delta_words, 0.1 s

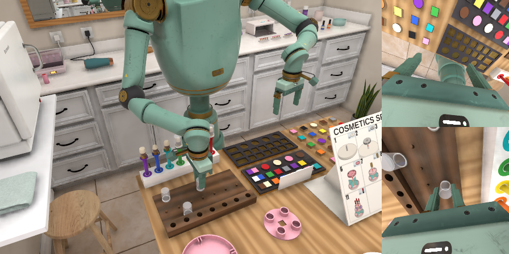R -9 668 661, 0 100 0, -40 0 92, 27. L 351 542 930, -1 100 0, -83 0 -56, 110. Base. Camera 713, -3 55 83, 100 6 0

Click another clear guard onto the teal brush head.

R up 2 close 27 L right 0 B500500500
